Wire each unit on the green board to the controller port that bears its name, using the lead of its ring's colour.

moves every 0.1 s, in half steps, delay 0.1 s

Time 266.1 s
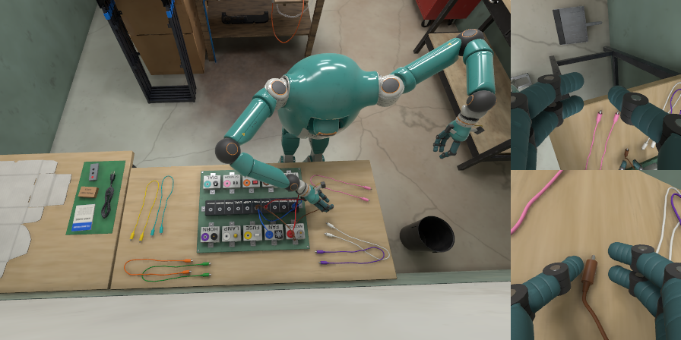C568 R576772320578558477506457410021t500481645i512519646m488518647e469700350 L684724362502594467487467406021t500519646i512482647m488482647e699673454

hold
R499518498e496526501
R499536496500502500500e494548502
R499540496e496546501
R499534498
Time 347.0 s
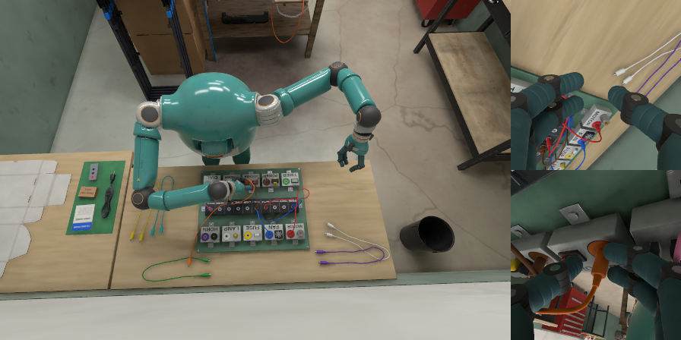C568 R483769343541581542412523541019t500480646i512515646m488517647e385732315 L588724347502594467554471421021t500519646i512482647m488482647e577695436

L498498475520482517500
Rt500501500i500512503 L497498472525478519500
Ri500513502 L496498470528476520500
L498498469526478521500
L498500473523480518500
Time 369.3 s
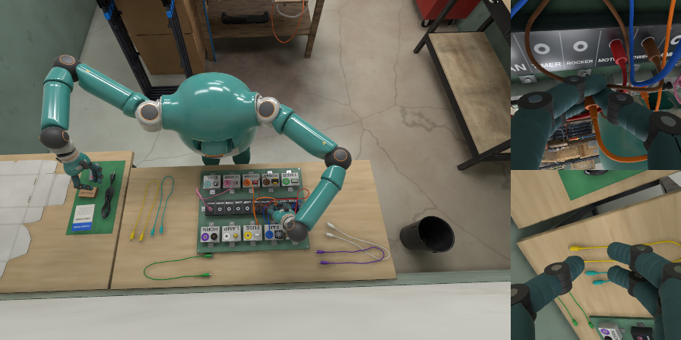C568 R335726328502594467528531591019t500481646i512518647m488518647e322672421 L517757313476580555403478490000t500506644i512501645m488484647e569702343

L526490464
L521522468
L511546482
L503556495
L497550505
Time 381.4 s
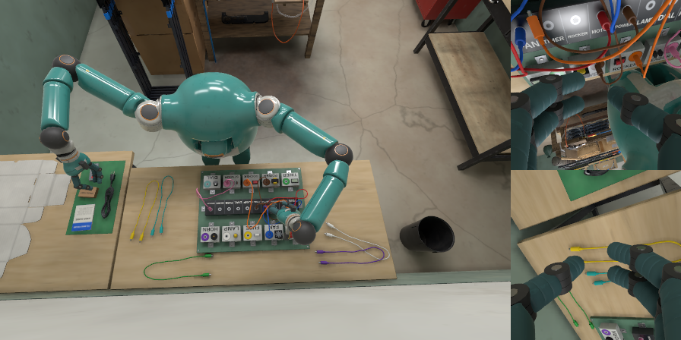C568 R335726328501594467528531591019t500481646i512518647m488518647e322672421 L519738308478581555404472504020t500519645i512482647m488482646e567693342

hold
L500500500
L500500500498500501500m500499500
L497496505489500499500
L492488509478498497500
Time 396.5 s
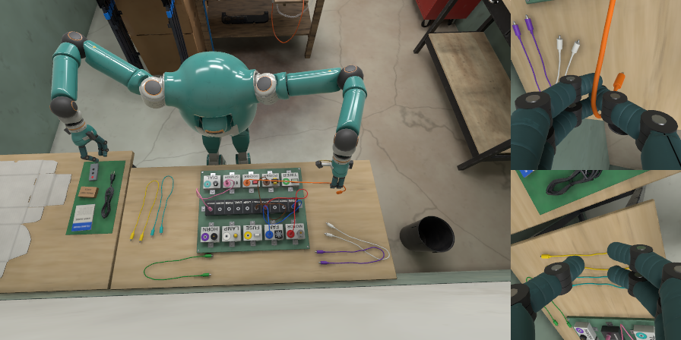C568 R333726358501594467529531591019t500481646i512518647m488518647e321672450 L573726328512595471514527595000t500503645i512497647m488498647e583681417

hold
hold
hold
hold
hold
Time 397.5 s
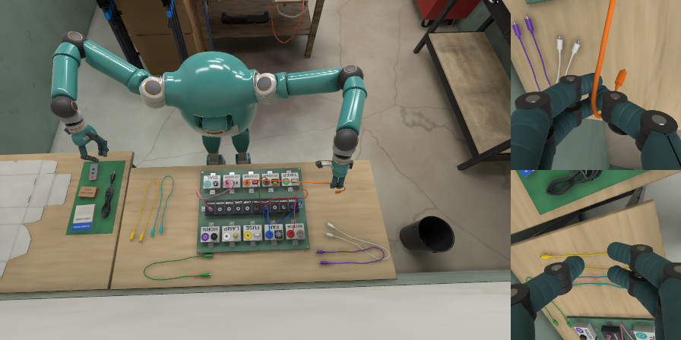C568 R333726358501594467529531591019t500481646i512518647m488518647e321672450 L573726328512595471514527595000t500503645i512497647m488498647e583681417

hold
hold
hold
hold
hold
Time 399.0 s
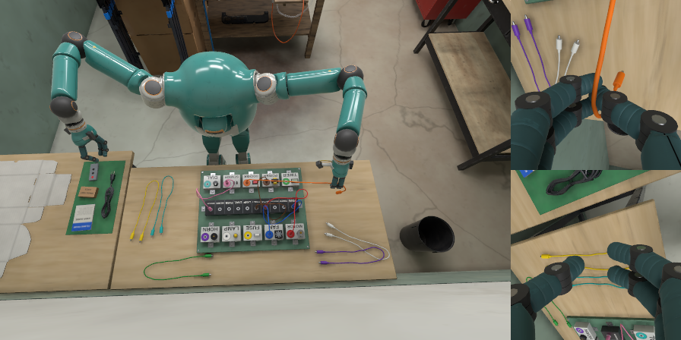C568 R333726358501594467529531591019t500481646i512518647m488518647e321672450 L573727328511596473514526596000t500503645i512497647m488498647e583681416

L528546495512500504500
L528548495512500504500
L527550498512500504500
L516552499510500505500e498506482
L503552501509502503500
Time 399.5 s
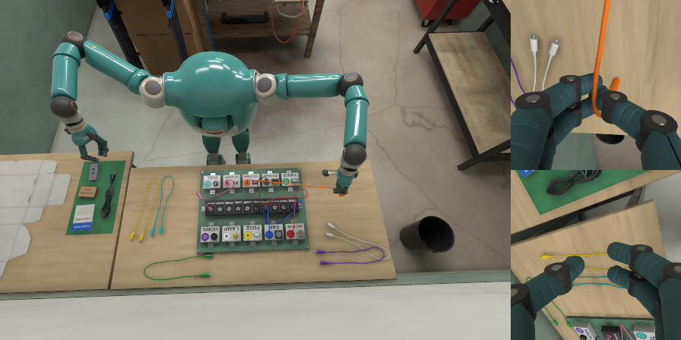C568 R333726358501594467529531591019t500481646i512518647m488518647e321672450 L580739327508598483513516598000t500503645i512497647m488498647e583684411

L486550502507502502500
L475550506507502502500
L469546508505504503500
L465546507505504503500
L463542508507502502500
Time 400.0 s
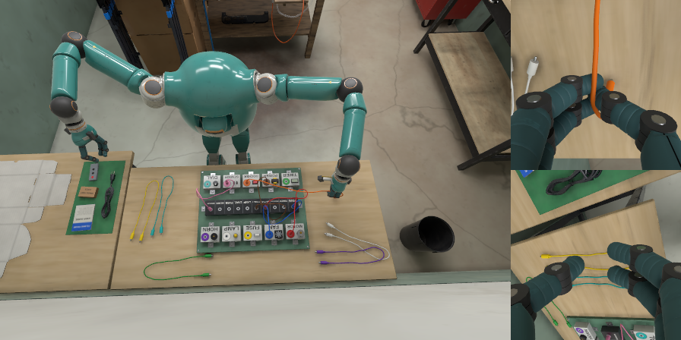C568 R333726358501594467528531591019t500481646i512518647m488518647e321672450 L576754329504599491515509598000t500501645i512498646m488498647e583686408

L463540508507500502500
L461538509508500504500
L461538509508500504500
L465534509507500502500
L469528508505500503500t500490495
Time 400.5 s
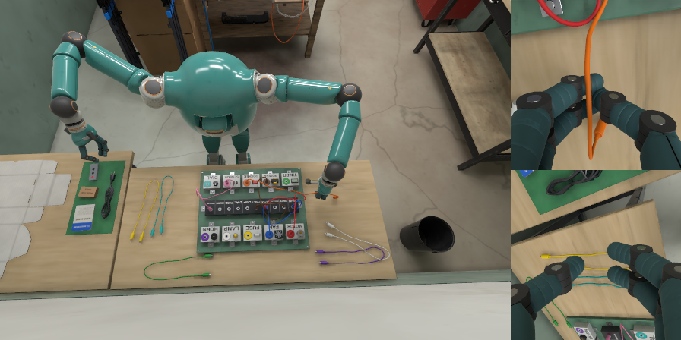C568 R333726358501594467528531591019t500481646i512518647m488518647e321672450 L566766331501600497516502599000t500501645i512498647m488498647e583690403

L482516504
L494506502
hold
hold
hold
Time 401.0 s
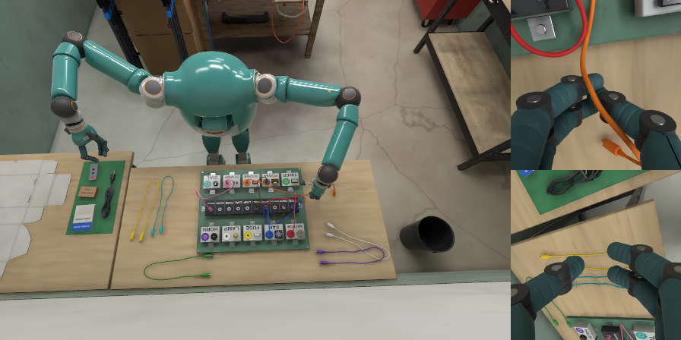C568 R333726358501594467528531591019t500481646i512518647m488518647e321672450 L561770332500600500516500599000t500501645i512498647m488498647e582691401

hold
hold
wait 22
L506510511
L512522523t500485491i500512493m500513493
L515530533t500481488i500515491m500516491
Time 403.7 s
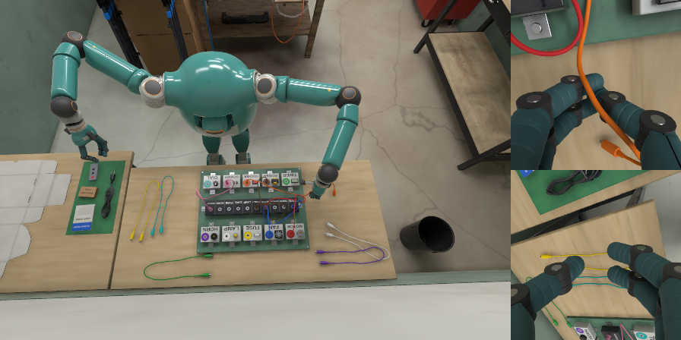C568 R333726357501594467529531591019t500481646i512518647m488518647e321672450 L562771334500600499516501599000t500501645i512498646m488498647e583691402

L516530535t500481488
L514530531
L513524527i500514493
L508516516t500491494i500507496m500508495
Lt500507500i500492500m500493499
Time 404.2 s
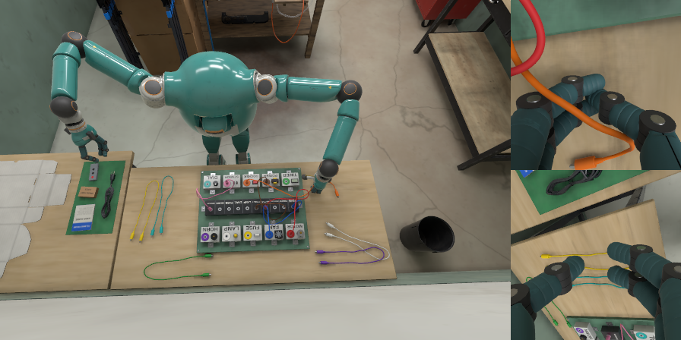C568 R333726358501594467528531591019t500481646i512518647m488518647e321672450 L566778342500600499516501599000t500500644i512499646m488499646e584690408

L500500500t500519502i500483501m500484501
Lt500519502i500483501m500484501
hold
hold
hold
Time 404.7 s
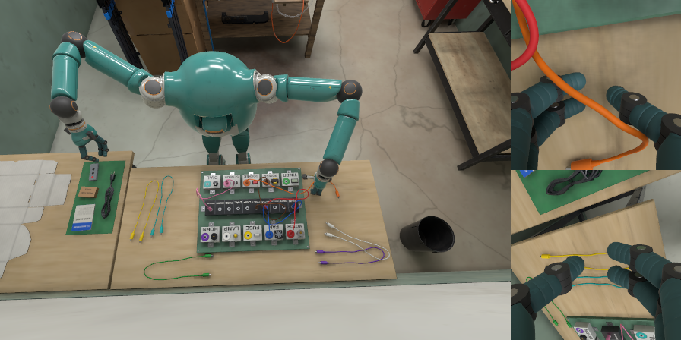C568 R333726358501594467529531591019t500481646i512518647m488518647e321672450 L566779342500600500516500599019t500519646i512482647m488483647e584690408

L500498500
L500482500
L500464500
L501450502
L498444501
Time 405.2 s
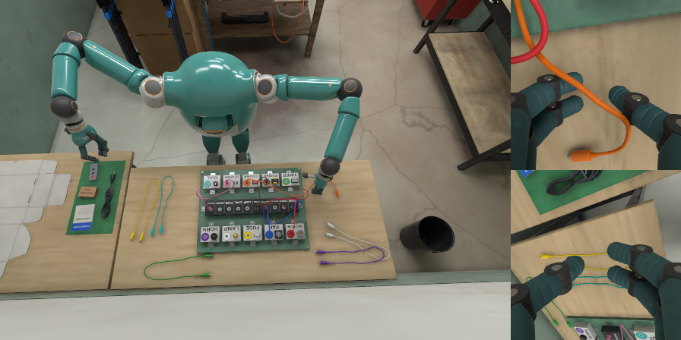C568 R333726358501594467528531591019t500481646i512518647m488518647e321672450 L566775342500600499516501599022t500520646i512481647m488481647e584689410

L498442501
L500442500
L500448500
L500458500
L500476500
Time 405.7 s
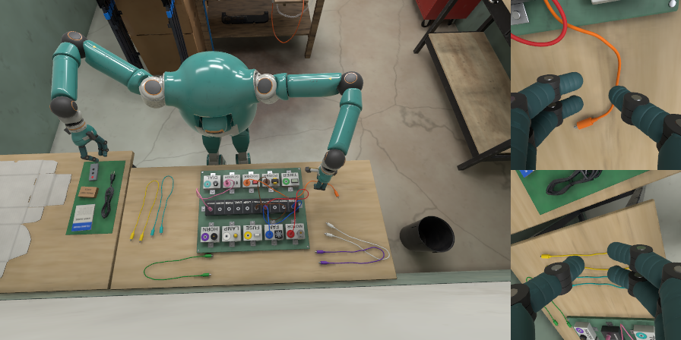C568 R333726358501594467529531591019t500481646i512518647m488518647e321672450 L566758342500600499516501599022t500520646i512481647m488481647e584685413

hold
hold
hold
L500478500500498500500i500501500
L503458501497494499500
L511454501488478496500
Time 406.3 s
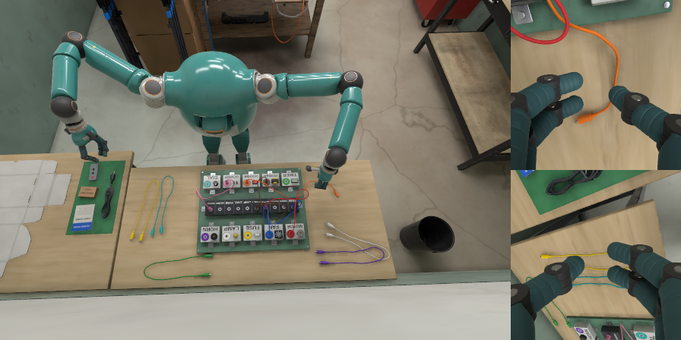C568 R333726358501594467528531591019t500481646i512518647m488518647e321672450 L566756343500600500516500599022t500520646i512481647m488481647e584684414

L520466502479462494500
L532490500470448493500
L542514499465440495500
L538532500460436499500e495486556
L532540500456436502500
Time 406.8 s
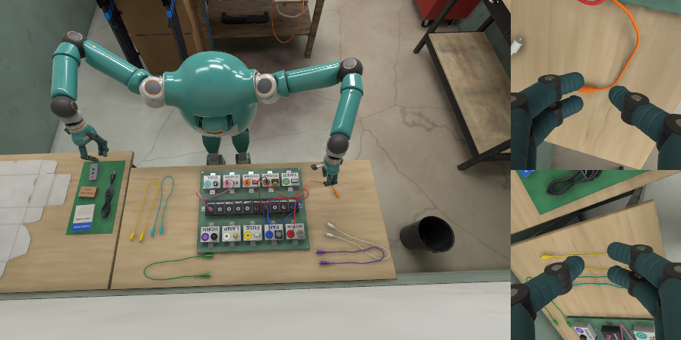C568 R333726358501594467529531591019t500481646i512518647m488518647e321672450 L573749342510597479478523595021t500520646i512482647m488481647e583679426

L527540499456440506500
L525540500456444508500
L525538500454446513500e497498522
L525536500453450516500e503516522
L531530498453454518500e506526519
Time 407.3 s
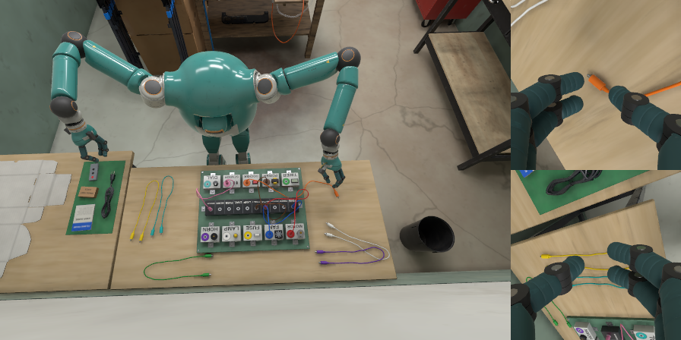C568 R333726358501594467529531591019t500481646i512518647m488518647e321672450 L581759341524583450432551553021t500520646i512482647m488481647e581676436

L536526494454456519500e509534516
L538524494456462521500e508532510
L528530491462468519500
L517534488471478514500
L510528486482488508500
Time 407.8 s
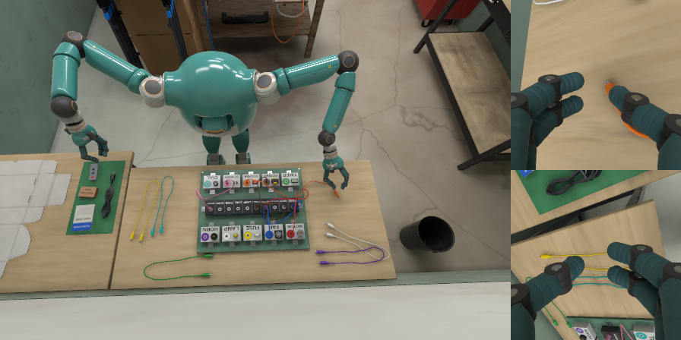C568 R333726358501594467528531591019t500481646i512518647m488518647e321672450 L589766340533565431413550506021t500520646i512482647m488481647e584684438

L509528489491494503500e506516475
L508524491494496502500e506520485
Le503512495
hold
hold
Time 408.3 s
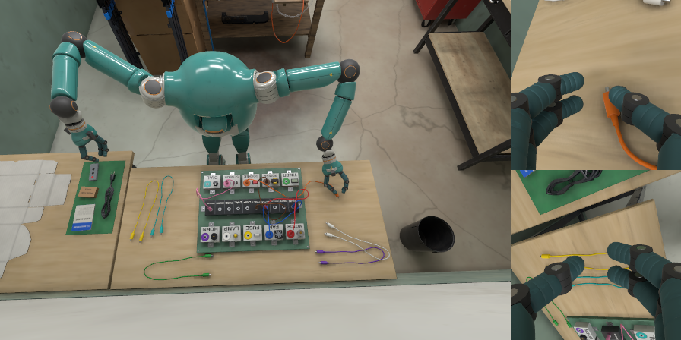C568 R333726358501594467529531591019t500481646i512518647m488518647e321672450 L591773337535558426411544492021t500520646i512482647m488481647e585688432

hold
L498506501
L496508501
L498504501502500499500
hold
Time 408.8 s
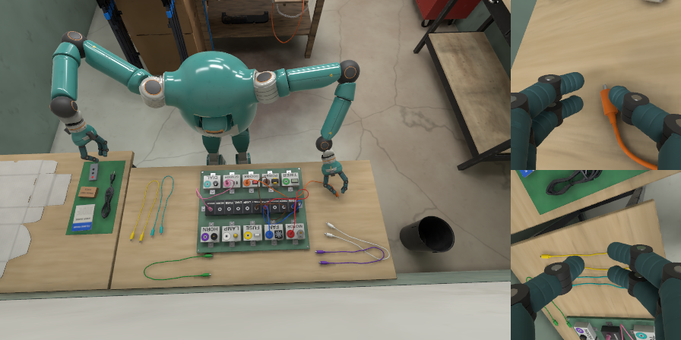C568 R333726358501594467528531591019t500481646i512518647m488518647e321672450 L591774337535558427411544492021t500520646i512482647m488481647e585689432

hold
hold
hold
hold
hold
L501502502
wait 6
L498502501501502502500
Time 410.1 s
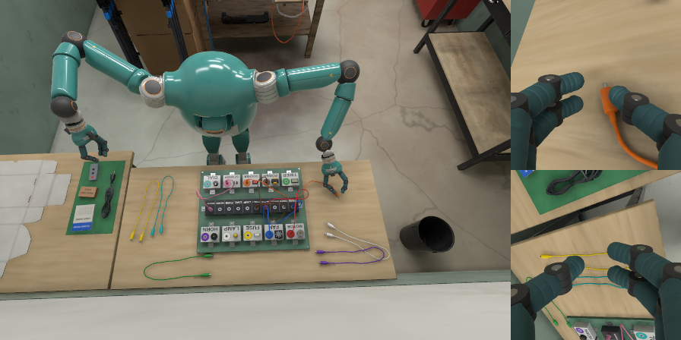C568 R333726358501594467528531591019t500481646i512518647m488518647e321672450 L591774338535558427411544492021t500520646i512482647m488481647e585689432

hold
L500500500500500500500
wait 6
L499498498
L501496496499500498500
L503492495
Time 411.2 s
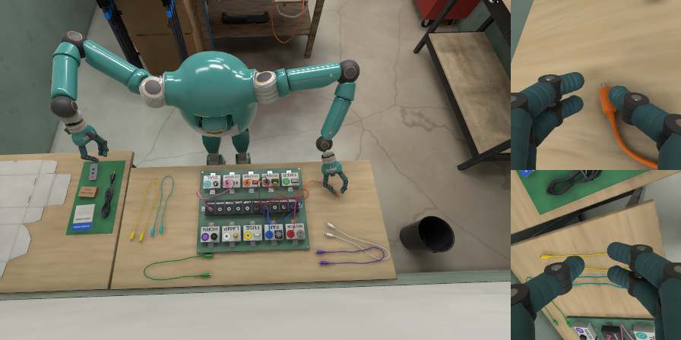C568 R333726358501594467528531591019t500481646i512518647m488518647e321672450 L590774337535559427410544493021t500520646i512482647m488481647e585689432

L503490491501502496500
L504488488500502494500e499490492
L503484484500502494500e499488485
L503482482500502494500e500490487
L501478479497502492500e499492484
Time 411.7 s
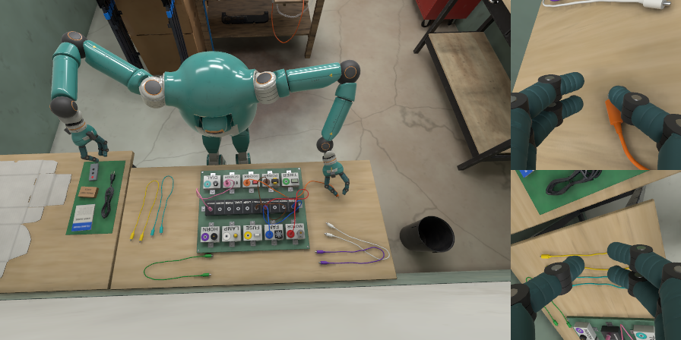C568 R333726358501594467528531591019t500481646i512518647m488518647e321672450 L591772335536557426412547494021t500520646i512482647m488481647e585687430

L501480477499502492500e499492484
L498480473499504492500e499494484
L495478472499504492500e499494484
L493478471499504492500e498494480
L487478468499504492500e499496477
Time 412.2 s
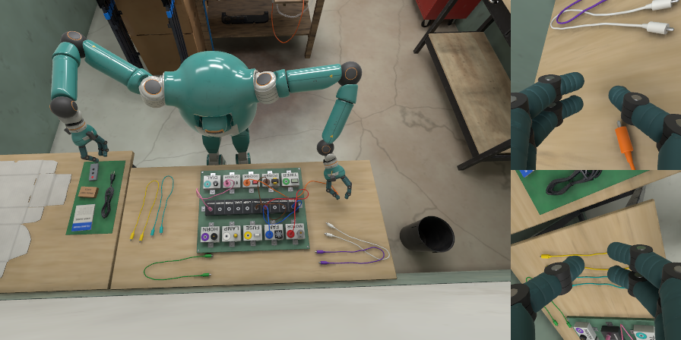C568 R333726358501594467528531591019t500481646i512518647m488518647e320672450 L591765328538554425416554496021t500520646i512482647m488481647e585685426

L483480468500506494500
L481480466498506494500
L479484467498504494500
L474486466501506496500
L470488466501506496500e503508476
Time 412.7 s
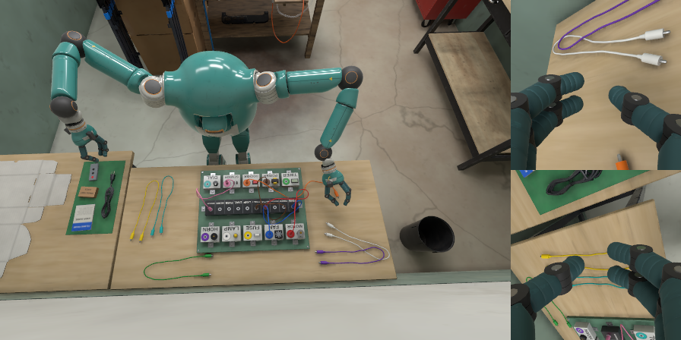C568 R333726358501594467529531591019t500481646i512518647m488518647e320672450 L586760319538551422419559500021t500520646i512482647m488481647e585685419

L468490468499506498500e503516478
L468496473500504500500e504520482
L465490471498504501500e501518479
L464496474500504500500e501522479
L465496476501504502500e504528486
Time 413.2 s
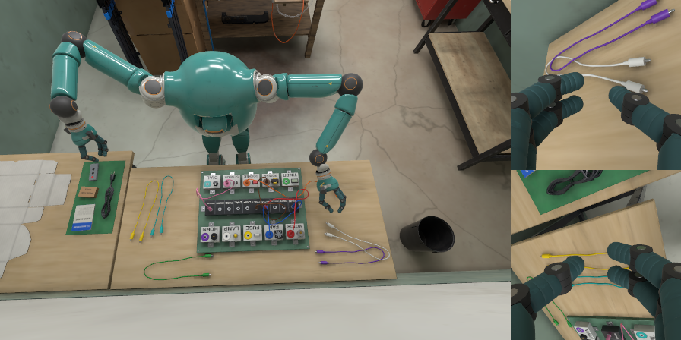C568 R333725358501594467529532591019t500481646i512518647m488518647e321672450 L578758310535550421421561503021t500520646i512482647m488481647e585688413

L468496481499504504500e503526491
L475498487499502504500e501524491
L477500489499500504500e505528496
L480496492500500506500e504528499
Re500500500 L487494494500498506500e503528503
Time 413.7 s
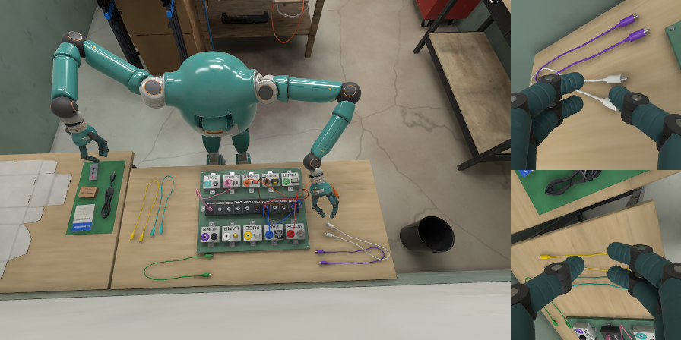C568 R333726358502594467528531591019t500481646i512518647m488518647e320672450 L570758305531552420419558505021t500520646i512482647m488481647e586696410

L489506499503498508500e505530503
L494494500501498508500e506524511
L501490502500496506500e504522511
L504496505500494506500e504530511
L508492506500494506500e506526517
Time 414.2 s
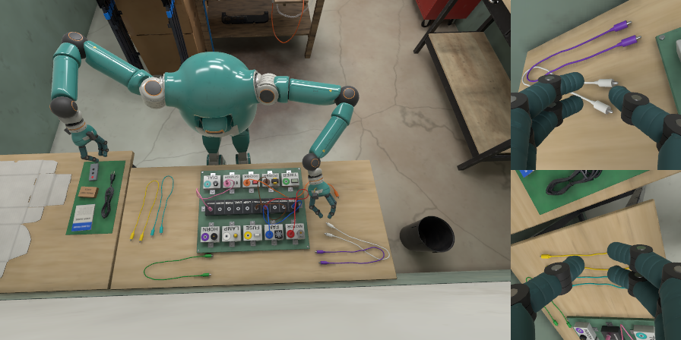C568 R333726358501594467528531591019t500481646i512518647m488518647e321673450 L568757305530554422415552504021t500520646i512482647m488481647e587703412

L512500511502494506500e502526514
L513492508499494504500e504518518
L516490510499494504500e501518516
L517498513502494506500e502520518
L516492511501496504500e502514518
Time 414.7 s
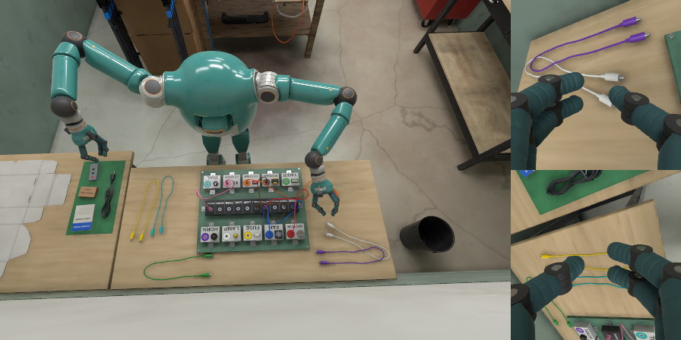C568 R333726358502594467528531591019t500481646i512518647m488518647e320672450 L571755308532556424412548499021t500520646i512482647m488481647e587709417

L517498513501496504500e504510520
L518492511499494503500e504506518
L514494510501496502500e502506514
L513488508501496502500e499508511
L511502509
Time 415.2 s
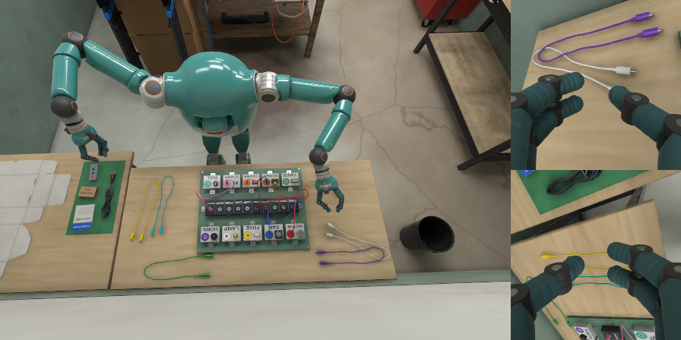C568 R333725358501594467529532590019t500481646i512518647m488518647e321673450 L576752311533557425411545495021t500520646i512482647m488481647e588712422

L508494504498498501500
L506504504
hold
hold
hold
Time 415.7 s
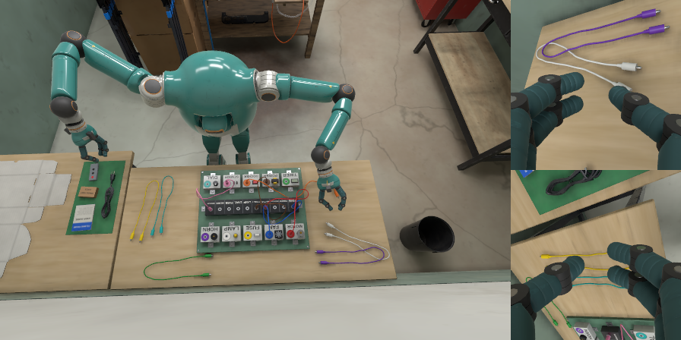C568 R333726358501594467528531591019t500481646i512518647m488518647e320672450 L578752312534558426410544493021t500520646i512482647m488481647e588712424

L508510518
L517522539e501514542
L524534555
L529538564
L531540568501498502500
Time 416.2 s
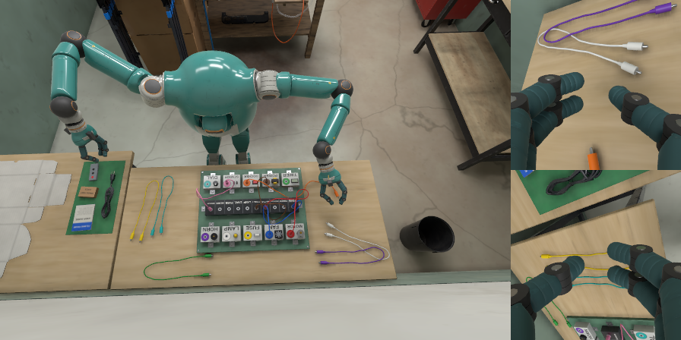C568 R333726358502594467529531591019t500481646i512518647m488518647e320672450 L582758322534558426410544493021t500520646i512482647m488481647e588715432

L531542568
L526542559
L519542546
L511542526e490520528
L506542511e494518508
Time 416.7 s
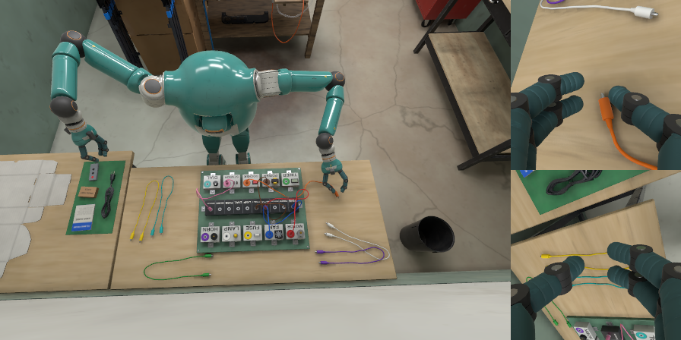C568 R333726358501594467529531591019t500481646i512518647m488518647e320672450 L589769337534558426410543493021t500520646i512482647m488481647e585723451

L501526502
hold
hold
L500500500
L500504500
L502518499
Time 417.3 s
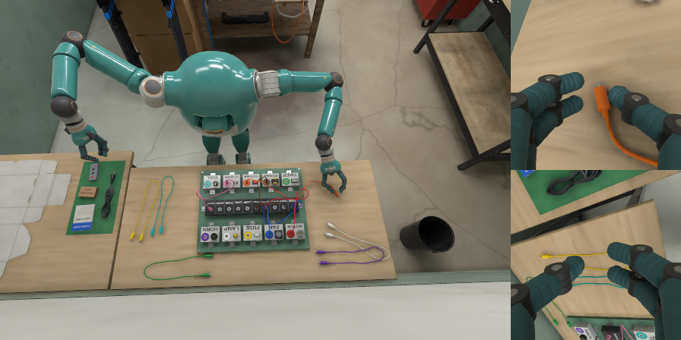C568 R333726358501594467529531591019t500481646i512518647m488518647e320672450 L589773338534558426410543493021t500520646i512482647m488481647e584726453

L503532497
L503534497
L502528499500498500500
L502524499
L504528501
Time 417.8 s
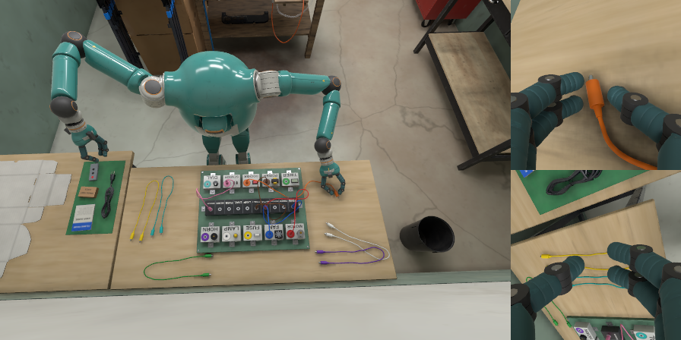C568 R333726358501594467529531591019t500481646i512518647m488518647e320672450 L589779337534558426410543492020t500518645i512482647m488481647e583731452

Lt500498502i500505500m500506500
Lt500500502
L510522505t500500503i500505500m500501500
L508518506504498499500t500505503i500505500
Li500505500
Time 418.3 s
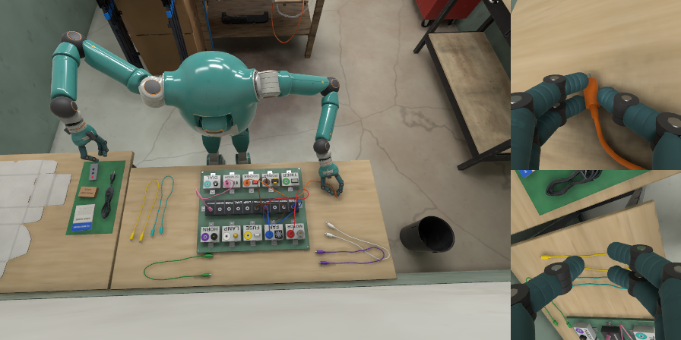C568 R333726358502594467529531591019t500481646i512518647m488518647e320672450 L589781337534557425410543492007t500509643i512486647m488484647e582733452

L510518505i500505500
Li500505500
Li500505500
Lt500500501i500503499m500505499
Lt500492497i500508496m500512496
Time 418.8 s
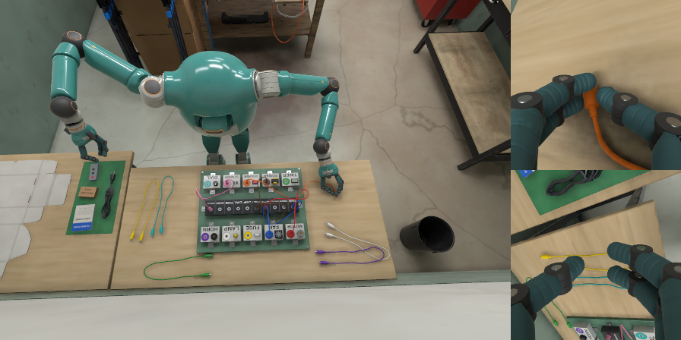C568 R333726358502594467529531591019t500481646i512518647m488518647e320672450 L589781337534557425410544493005t500509643i512493647m488482647e582733452

Lt500485492i500513492m500518492
Lt500485492i500513492m500519492
L506502504i500512494m500520492
L506480506i500510495e510468499
L505458503
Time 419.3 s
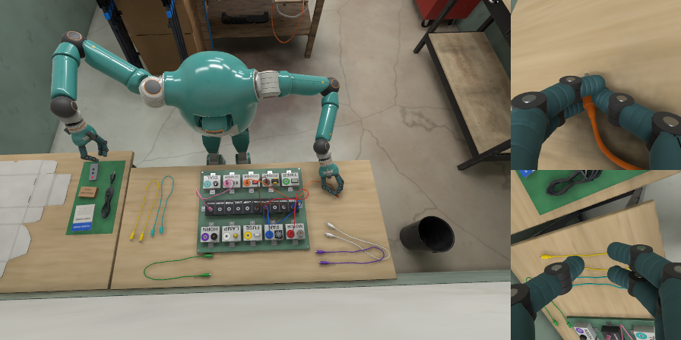C568 R333726358502594467529531591019t500481646i512518647m488518647e320672450 L589781337535558426411544492000t500505642i512500643m488484646e582733452

L500446500t500491496i500505497m500515494
L498458501t500497500i500501500m500510497
Lt500497500
L500498500i500501500
Lt500494498i500502499
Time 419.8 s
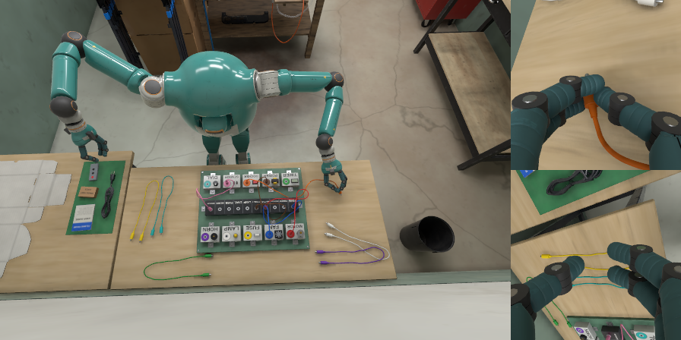C568 R333726358501594467529531591019t500481646i512518647m488518647e320672450 L590771338535558427410544492000t500507643i512499644m488484647e584725452

hold
Le497512503
Le488540508
Le478564511
L497500499e473572509
